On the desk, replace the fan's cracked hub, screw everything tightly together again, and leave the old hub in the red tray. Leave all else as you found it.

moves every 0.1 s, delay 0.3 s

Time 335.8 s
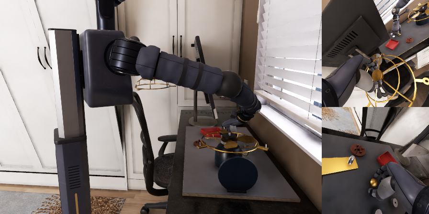C514 R576608509499600500442500582024t515519624i515574625m506544575r490540566l479539560e543526431 L483533587500600500400500508033t515476624i523429626m507428625r490457556l478458551e375503602

Rt500504499i500496499m500500499r500500499l500500499
Rt501507498i501493498m500500497r500500497l500500497
Rt501510497i501490497l501500497
Rm500500497r500500497
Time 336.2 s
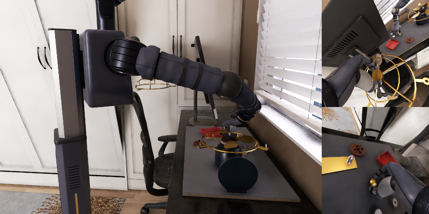C514 R576608509499600500443500582012t515527625i515566626m506544574r490540566l479539560e543526432 L483533587500600500400500508033t515476624i523429626m507428625r490457556l478458551e375503602

R479497506t501511497i501490497m500500497r500500497l501501498
Rm500500497l501500498
R479498506m500500497r500500497l500500498
Rt501510498m500500497l500500498
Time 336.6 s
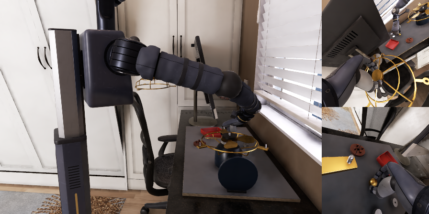C514 R576608509499600500443500582011t515528624i515565625m507544570r491540562l479540556e543526432 L483533587500600500400500508033t515476624i523429626m507428625r490457556l478458551e375503602

Rm500500497r499500497l500500498
hold
R479494507m500500497r500501498l500501498
R479491506
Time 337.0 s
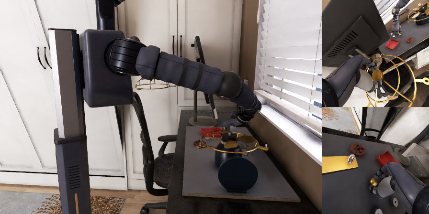C514 R576608508499600500443500582011t515528624i515565625m507544567r490540559l479540554e543527432 L483533587500600500400500508033t515476624i523429626m507428625r490457556l478458551e375503602

R480485506
R481481505m500501499r499501499l500501499e499497524
R482482505
R482487505501496500500
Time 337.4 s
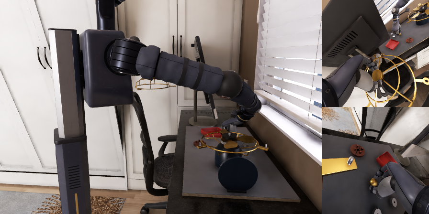C514 R576606508499600500442500582011t515528624i515565625m507544564r491541558l479541552e543526431 L483533587500600500400500508033t515476624i523429626m507428625r490457556l478458551e375503602

Rr500501499
hold
R482498504
hold
